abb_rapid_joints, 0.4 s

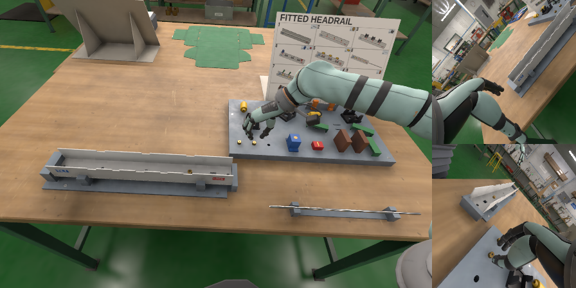R joints 56 80 -51 101 130 -65 -28, 486 -278 39, -1 0 -100, 34 94 0, 18, tips 12 24 105, 20 55 105, 5 54 105. L joints 59 112 -54 128 109 -47 25, 424 337 133, 0 0 -100, -90 43 0, 81, tips 13 10 103, 18 -89 104, 3 -90 105. Torso joints 230. Base. Head -18 42. Camera 145 -26 467, 61 -23 -76, -30 -95 4
T_ROB_R: MoveAbsJ [55.5,79.7,-51.3,100.7,130.1,-65.5,-28.3], vmax, fine, tool0;
T_ROB_R: g_MoveTo 17.9;
T_ROB_R: Set_thumb [12.1,24.0,104.6];
T_ROB_R: Set_index [19.6,54.5,105.4];
T_ROB_R: Set_middle [5.2,54.5,105.2];
T_ROB_L: MoveAbsJ [59.1,112.4,-53.8,127.7,109.2,-46.5,25.1], vmax, fine, tool0;
T_ROB_L: g_MoveTo 80.6;
T_ROB_L: Set_thumb [12.7,10.4,103.3];
T_ROB_L: Set_index [17.8,-89.0,104.3];
T_ROB_L: Set_middle [3.5,-89.5,105.3];
Set_torso [230.2];
Set_base [0.0,0.0,0.0];
Set_head [-17.9,41.8];

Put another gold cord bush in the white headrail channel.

T_ROB_R: MoveAbsJ [54.0,78.4,-51.6,100.1,128.2,-63.8,-29.6], vmax, fine, tool0;
T_ROB_R: Set_thumb [12.6,24.6,104.3];
T_ROB_R: Set_index [19.6,54.6,105.4];
T_ROB_R: Set_middle [5.2,53.8,105.2];
